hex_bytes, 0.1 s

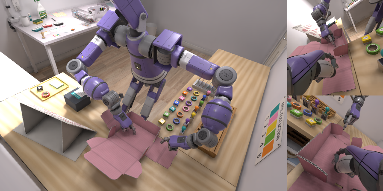R -36 823 570, -6 100 5, 79 7 -61, 0, tips 33 78 94, 29 110 121, 5 40 64, -10 38 59. L 225 787 437, -4 100 2, 95 4 -30, 0, tips 33 -78 94, 29 -110 121, 6 -40 64, -10 -38 58. Base. Camera 838, 6 69 72, 100 -9 0

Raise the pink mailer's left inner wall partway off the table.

800800800800800800FFF8008008008008008008008008008008008007B78B57D47F37FC749FFF800800800800800800800800800800800800800800800
